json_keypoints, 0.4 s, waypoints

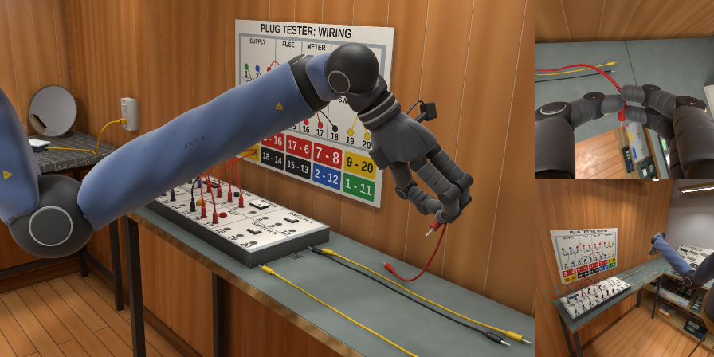R 878 -590 243, 49 -34 -81, -14 -94 31, 0, tips 0 -13 158, 15 4 159, -15 11 161. Base. Camera 244 -1148 546, 47 83 -30, 87 -49 1
{"arm": {"points": [819.3, -549.5, 339.6, 879.0, -580.8, 239.9, 876.2, -599.6, 246.1], "thumb": [0.0, -12.5, 158.5], "index": [15.2, 3.7, 159.4], "middle": [-15.2, 11.0, 160.7]}, "base": [0.0, 0.0, 0.000]}

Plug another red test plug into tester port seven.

{"arm": {"points": [658.8, -484.5, 317.4, 737.3, -545.9, 249.8, 728.0, -562.2, 256.8], "thumb": [0.0, -7.5, 155.4], "index": [15.2, 0.9, 157.0], "middle": [-15.2, 5.4, 157.5]}}
